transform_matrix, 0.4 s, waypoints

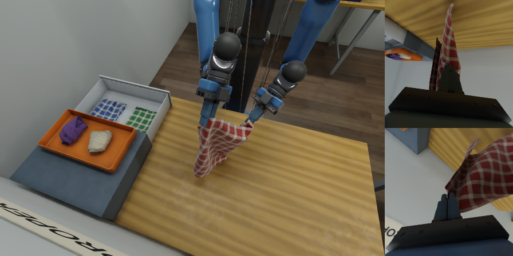R 592 -36 400, 71 -3 -70, -53 63 -57, 6. L 470 98 296, 69 -41 -60, 52 86 1, 2. Base. Camera 909 60 885, -49 -22 -84, -35 94 -4
right matrix: -0.460 -0.532 0.711 0.592 -0.776 0.630 -0.031 -0.036 -0.431 -0.566 -0.702 0.400; gripper: 0.006
left matrix: -0.508 0.517 0.689 0.470 0.316 0.856 -0.410 0.098 -0.802 0.010 -0.598 0.296; gripper: 0.002
base: 0.000 0.000 0.000

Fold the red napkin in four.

right matrix: -0.376 -0.606 0.701 0.588 -0.857 0.514 -0.016 -0.045 -0.351 -0.607 -0.713 0.397; gripper: 0.005
left matrix: -0.514 0.569 0.641 0.457 0.367 0.822 -0.435 0.094 -0.775 0.012 -0.632 0.304; gripper: 0.003
